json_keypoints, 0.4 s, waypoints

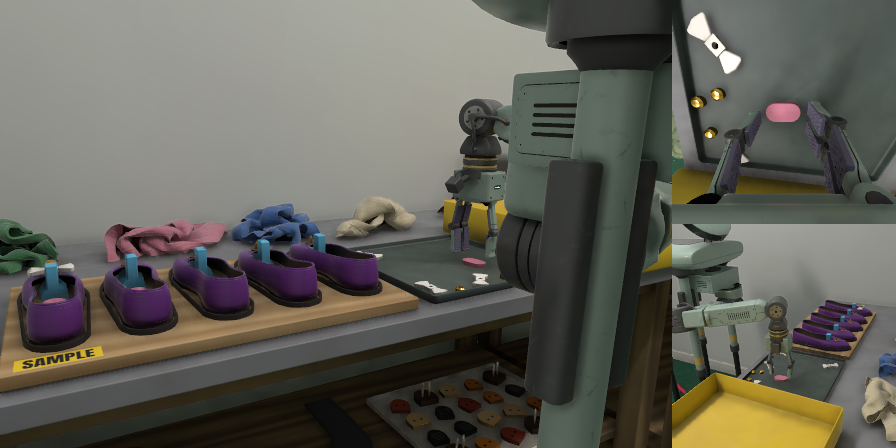R 627 -246 875, 0 0 -100, 98 18 0, 59. Base. Camera -140 474 1131, 86 -46 -21, -47 -88 1
{"arm": {"points": [627.7, -245.7, 995.4, 588.7, -252.6, 875.5, 666.1, -238.8, 875.3]}, "base": [0.0, 0.0, 0.000]}

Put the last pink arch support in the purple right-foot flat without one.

{"arm": {"points": [627.4, -245.6, 979.2, 595.3, -251.1, 859.3, 659.0, -240.3, 859.2]}, "base": [0.1, 0.1, 0.000]}
